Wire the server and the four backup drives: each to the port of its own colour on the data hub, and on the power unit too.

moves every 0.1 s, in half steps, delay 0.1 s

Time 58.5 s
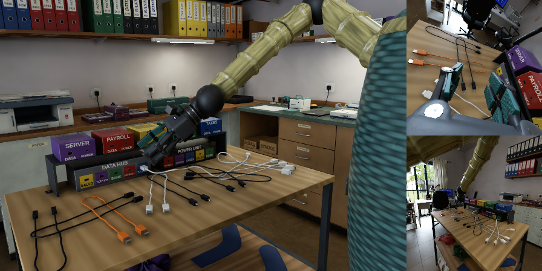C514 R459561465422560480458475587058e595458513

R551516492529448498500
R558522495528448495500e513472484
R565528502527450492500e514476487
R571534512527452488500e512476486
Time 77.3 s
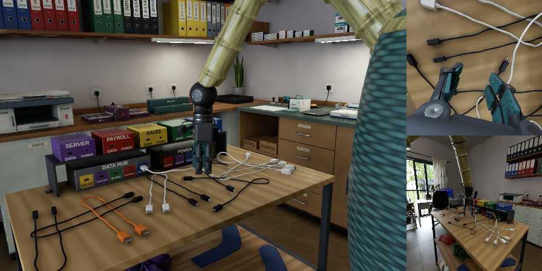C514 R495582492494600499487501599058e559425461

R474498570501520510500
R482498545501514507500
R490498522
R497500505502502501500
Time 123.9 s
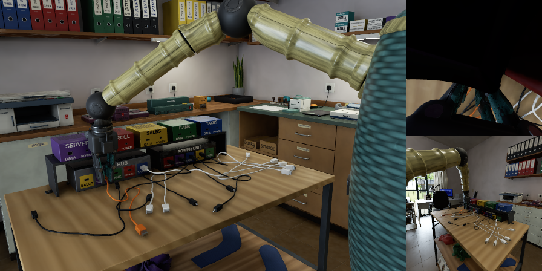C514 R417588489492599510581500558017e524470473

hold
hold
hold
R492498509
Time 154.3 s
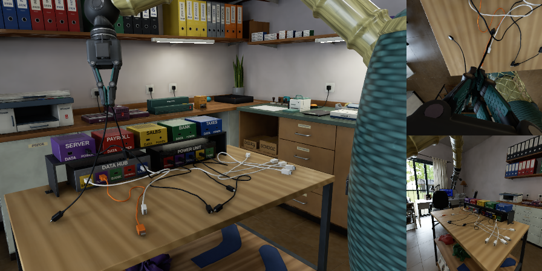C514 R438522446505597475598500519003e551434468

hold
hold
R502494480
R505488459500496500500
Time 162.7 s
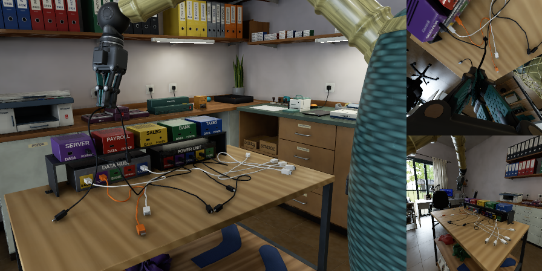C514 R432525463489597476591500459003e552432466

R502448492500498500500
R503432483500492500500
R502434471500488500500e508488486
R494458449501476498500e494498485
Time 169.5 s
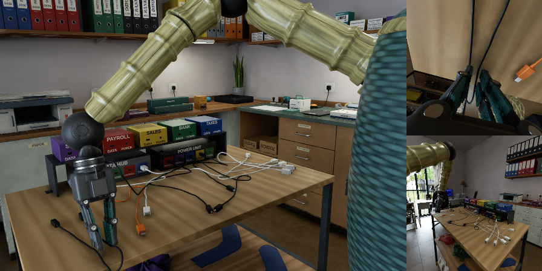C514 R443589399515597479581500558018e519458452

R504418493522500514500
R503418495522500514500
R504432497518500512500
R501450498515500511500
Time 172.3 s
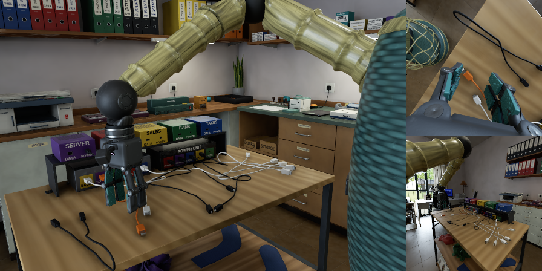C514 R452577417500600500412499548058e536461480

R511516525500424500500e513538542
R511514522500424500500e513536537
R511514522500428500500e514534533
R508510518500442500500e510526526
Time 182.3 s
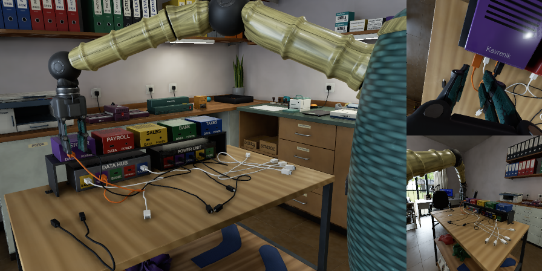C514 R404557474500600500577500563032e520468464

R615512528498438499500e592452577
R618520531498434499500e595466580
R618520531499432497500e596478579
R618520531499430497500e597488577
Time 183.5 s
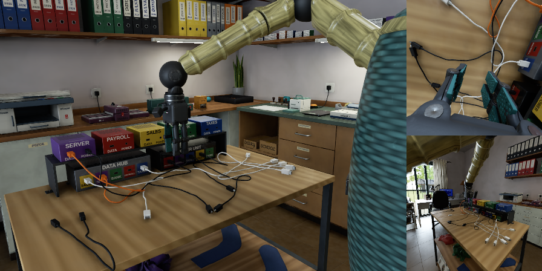C514 R479567493499600501443499582044e586457510

R618522534501432498500e620542544
R619522532501432498500
R618522531499432497500
R617520533499432497500e626558525
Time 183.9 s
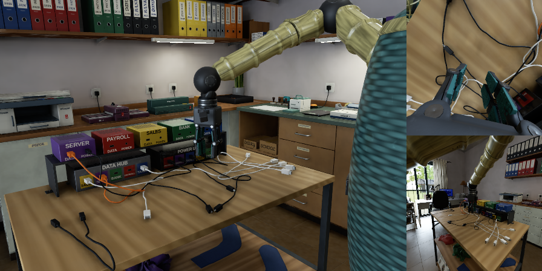C514 R505572500499600500409499542044e614466519

R617522533501432498500e633568520
R615522532501434498500e636574512
R611522530501436498500e633582503
R603520528499440497500e628590496
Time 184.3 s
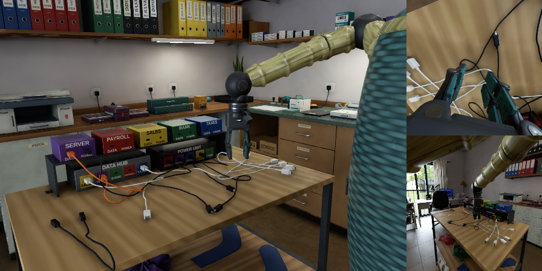C514 R531577507499600500400499492044e644480524

R596518526499444497500
R588516524501450498500
R578514521501456498500
R569514520502460497500
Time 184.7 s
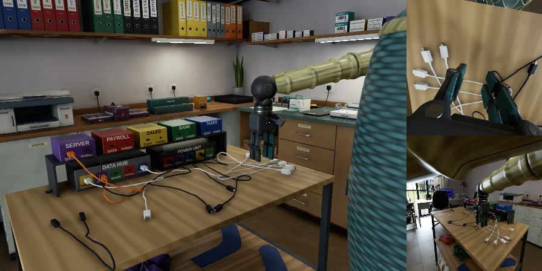C514 R552581512498600500413499451044e671503521

R559512517502464497500
R551510515499470497500
R538508510499480497500e534568480
hold
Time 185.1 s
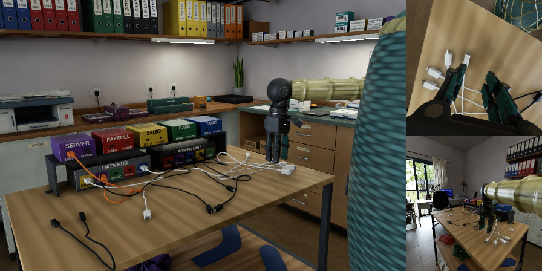C514 R565583516499600500429499429044e686530515

hold
R498498499501500498500
hold
hold
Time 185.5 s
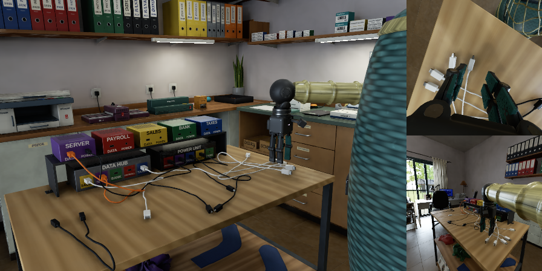C514 R568584517500600500432500427044e688532514

hold
hold
R498500499
hold
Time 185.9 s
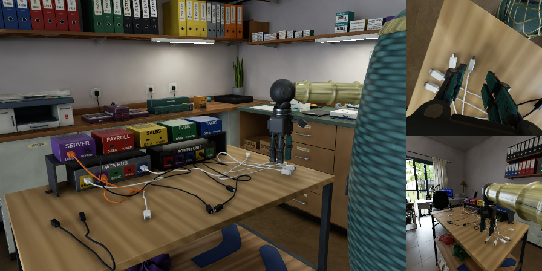C514 R568584517500600500432500427044e688532514

hold
R500520500
R500540500
R498544499
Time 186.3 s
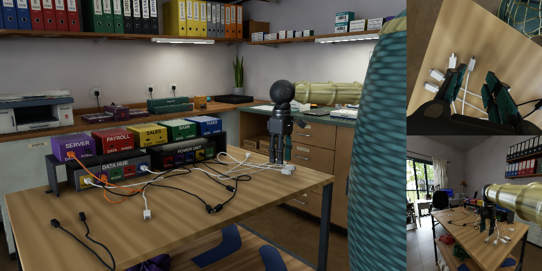C514 R568586517500600500432500427044e688532514

R497536496
R493520492
R491504488
R487496486
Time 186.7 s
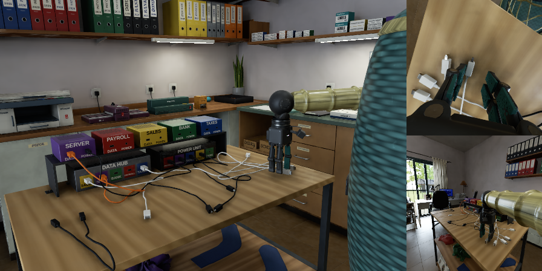C514 R567594516500600500432500427044e687531515

R488494484
R486496483
R486500483
R489500487
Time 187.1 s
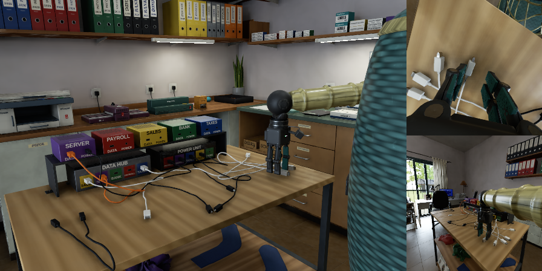C514 R564593513500600500432500427044e684525517

R491494492498500499514
R501480507494500494500
R509466521490500490500
R512462527490500490500
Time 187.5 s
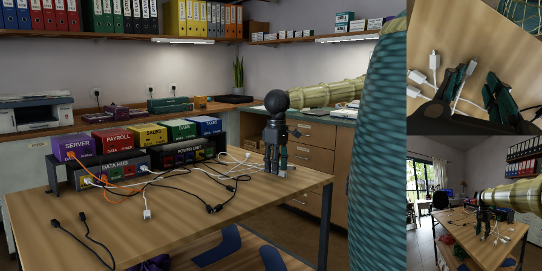C514 R563591512502600498432500427056e681520518

R510466526490500490500
R507480516493500492500
hold
hold
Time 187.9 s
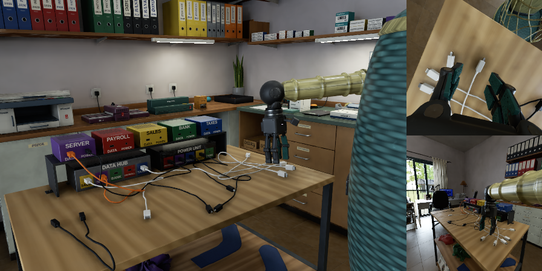C514 R565585518509599491432499427058e680517519

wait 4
R499500497
hold
hold
hold
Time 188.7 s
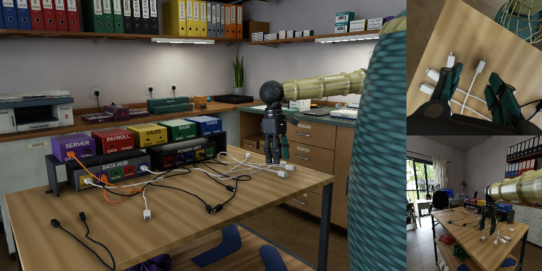C514 R565585517509599491432500427058e680517519

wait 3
R499512493496514495469
R498524487491526491500
R497532489491522491500
R497534494494514494500
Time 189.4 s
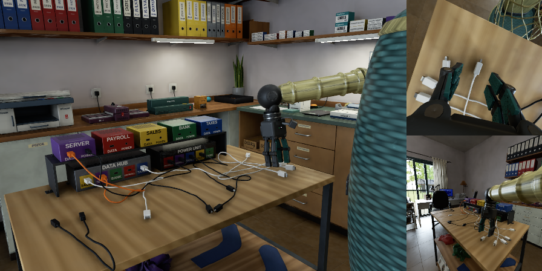C514 R565588516512598486424500435058e677514520

R500534496497508498500
R501528498
R500516500
hold
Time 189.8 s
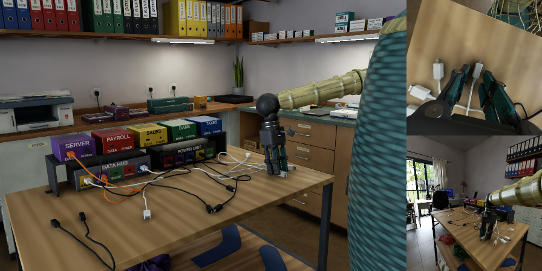C514 R565595515513598483421500439027e675512521

hold
R498502499500500500490
R498502499500500500490
R501502498500500500482
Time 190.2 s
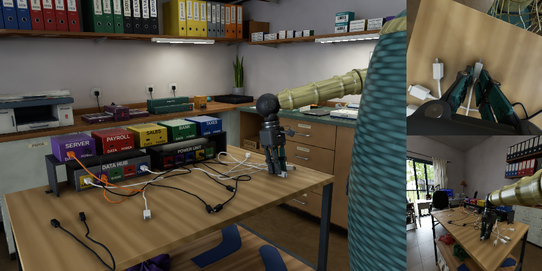C514 R565595515513598483420500439017e674512521

hold
hold
hold
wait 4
R500478500
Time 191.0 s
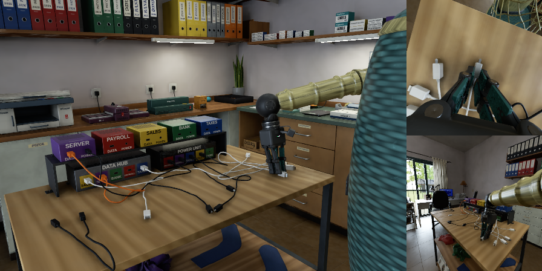C514 R565595515513598483420500439012e675512521

R499452497
R501426487500504500500
R503408474502510501500
R507402458503518502500
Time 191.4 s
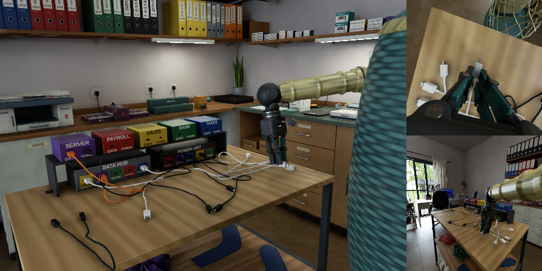C514 R565583514512598483419500441012e677513520

R511402440503526502500
R510404430504532500500
R505406425504536500500e504504500
R489416418503542499500
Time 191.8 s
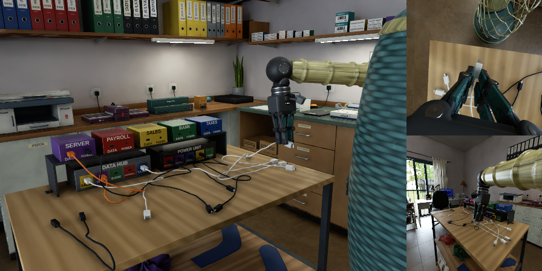C514 R567562501506599485409500459012e682518518

R468424409502552501500
R441446412502558501500
R420470414498564499500
R409482417497564501500
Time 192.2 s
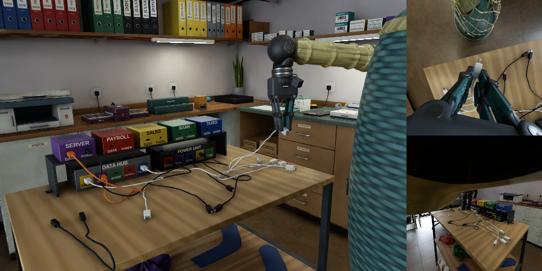C514 R558548483500599486400500498012e676505520

R407488420499564502500
R405492424499566502500e391384494
R400496428497568501500e382390486
R395510446493570496500e375404483
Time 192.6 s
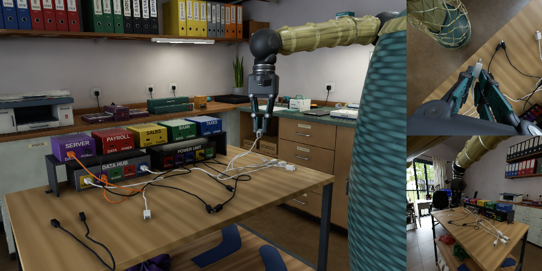C514 R540546468495599487408500540012e654477520

R394526464491572492500e373424482
R394542484485572489500e379454487
R396552501481572489500e389472489
R398558510479572493500e401482488
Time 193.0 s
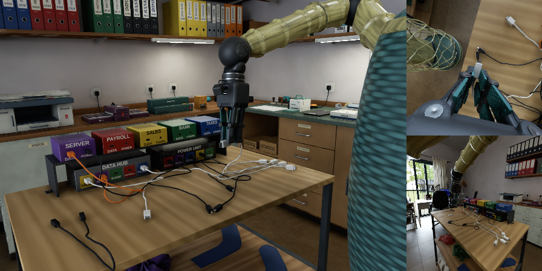C514 R515552459494598482448512584012e626459516

R397558511477570496500
R401558513474568497500
R406560516472568501500
R419562519467566507500e468552524
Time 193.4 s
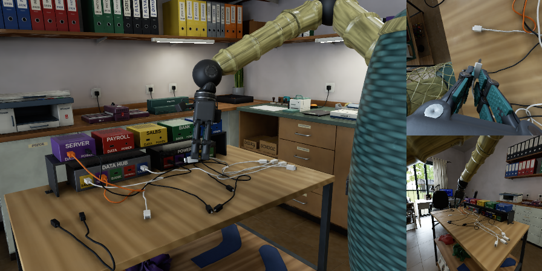C514 R495563462488595471491528595012e605459515

R432560519462562511500e495574538
R448560524458556518500e521594548
R459560525457550524500e541612553
R467560525460544526500e551616549
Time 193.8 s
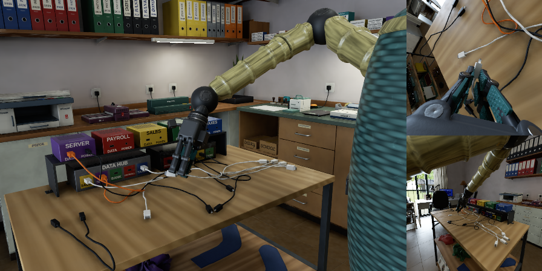C514 R479578466461580454531558575012e602473522

R476560523468538524500e545610539
R485554515481524517500
R494546506492512509500
R497528501
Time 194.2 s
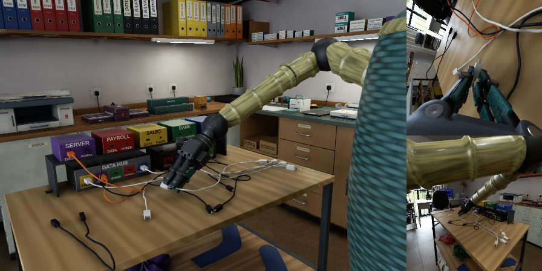C514 R474590471440564451536576554012e610496530

R500510500499502502500
R500500500
hold
hold
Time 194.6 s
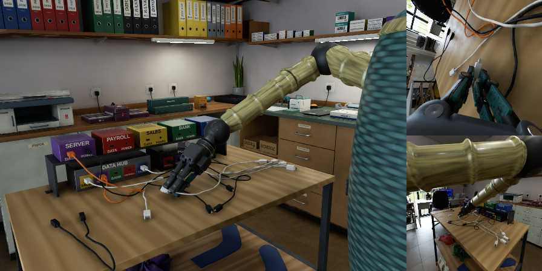C514 R474593471439562451536577553012e610499531

hold
R499502497494500503500
R499506497489500508500
R502508501488500509500
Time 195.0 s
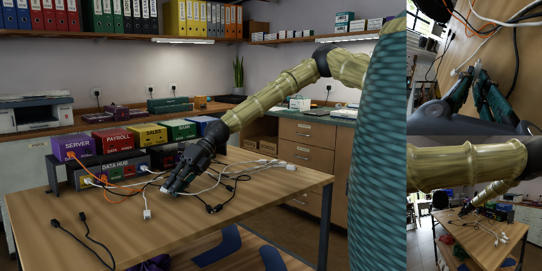C514 R474593471438560450535579551012e611502531

R502506501488500509510
R499498497492500507509
R499492497
R505494507
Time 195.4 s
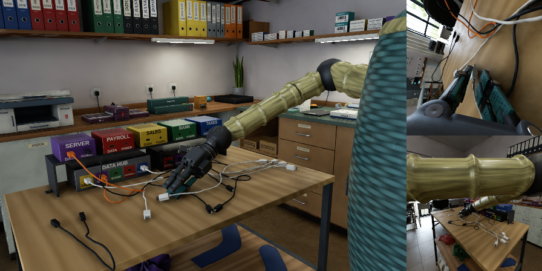C514 R474593471435553446530584545021e617514533

R511494518501500498500
R513488518507502492500e506466497
R509482512515502485500e489428491
R506478506521502479500e468406484
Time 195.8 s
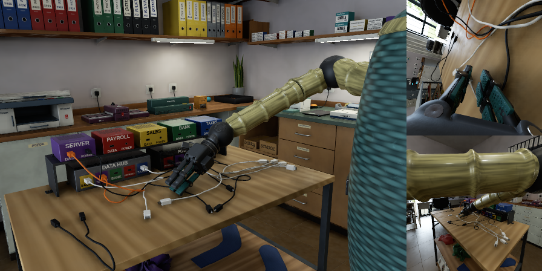C514 R477591474436557448534581548021e619511533

R503476502525502475500e454388476
R502474501526504473500e442384468
R501476503526504473500e443390463
R497478496534500468500e427394455
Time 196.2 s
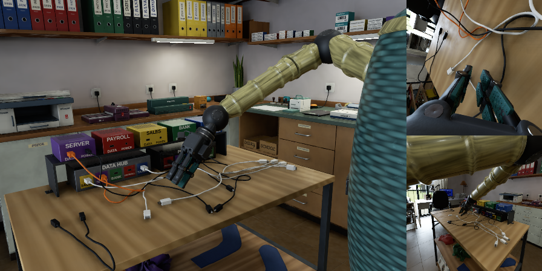C514 R477586475447575461548564559021e611489529

R493478487544496458500e402400445
R488484480549494457500e388420442
R484490475548490463500e380426433
R486498476542488466537e380428424
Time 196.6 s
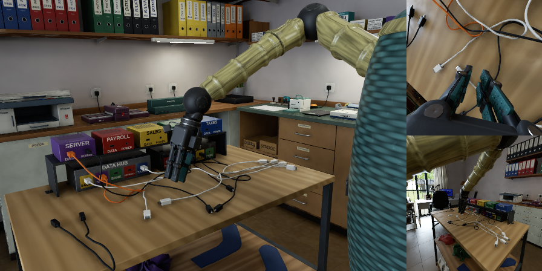C514 R476583472472595487559528576021e593470518

R488500480533490473500e397440426
R491500483525494484500e429462447
R496498491513498493500
R501500498504500497500
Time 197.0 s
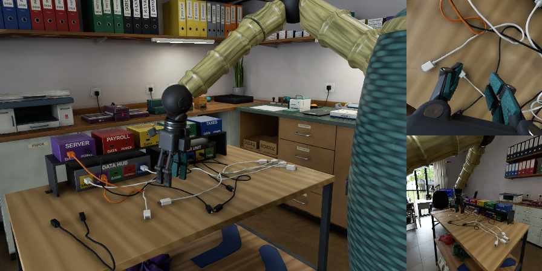C514 R473582468488599507556501583058e572458505

hold
hold
R499498497
hold
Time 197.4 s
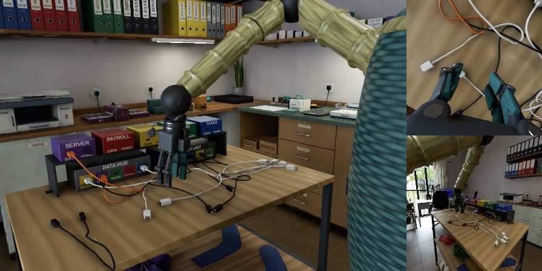C514 R473582468489599508557500583058e570457504

hold
hold
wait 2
R500502496500484500474
R501504494500468500500
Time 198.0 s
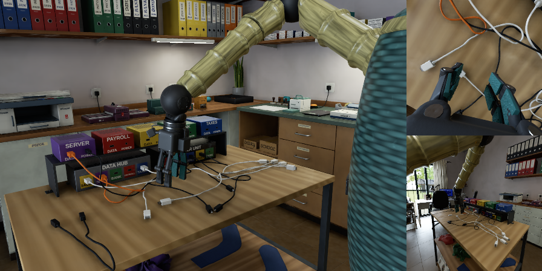C514 R473582468489599508555500583058e571457503

R502506492500454500500e513524521
R504504489500440500525e517532528
R502500488498434499500e518532526
R502498488498434499500e516532525
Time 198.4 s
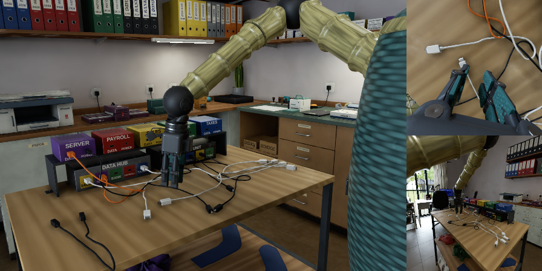C514 R474583466487599503519500598037e573462508

R503496486500434500500e515530522
R504494489500436500500e514524519
R503494490500450500500e510520515
R502496492500464500500
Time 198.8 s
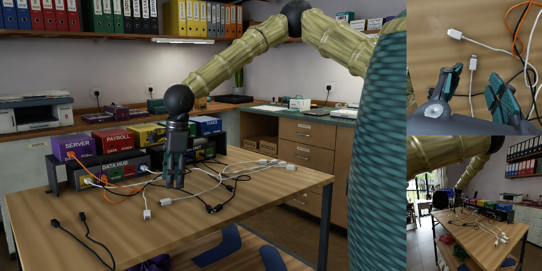C514 R475582463488599497471500596058e576468512

R501496494500480500500
R499498497
hold
hold
hold
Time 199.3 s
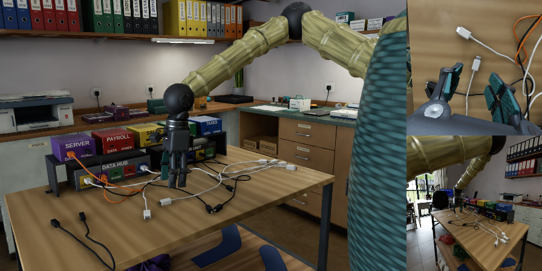C514 R475582463488599495459500591058e577470513

R500500500
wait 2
R500516500500500500474
R498532499
R498538499
R499536497499500502500e490520506
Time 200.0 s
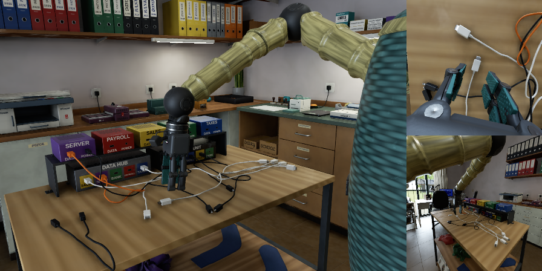C514 R475585463488599495459500591035e575471513

R501530498e493520508
R502528501e492512502
R500524500e492514502
R498520499e494514503
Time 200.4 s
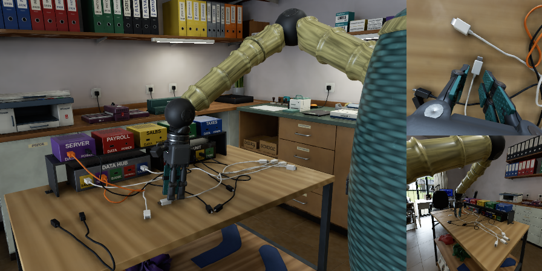C514 R475593463488599495459500591032e573474514

R500512500e494504499
Re497500498
hold
R501502498500500500468
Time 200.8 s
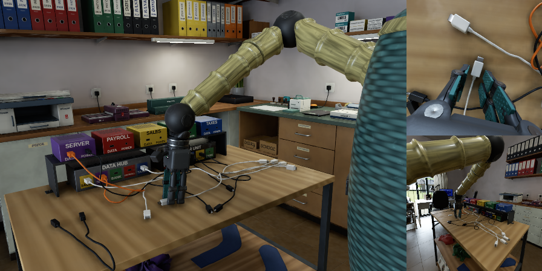C514 R475595463488599495459500591032e572476514

hold
hold
hold
hold
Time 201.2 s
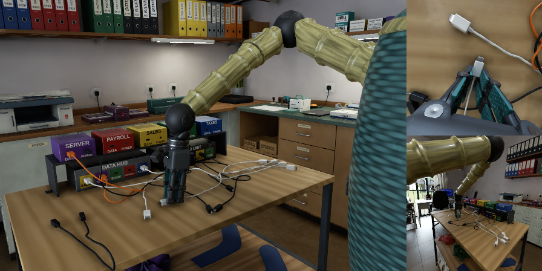C514 R475596462487599495459500591017e572476514

hold
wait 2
R500480500
R498458503500504500500
R493434512500514500500e524472498
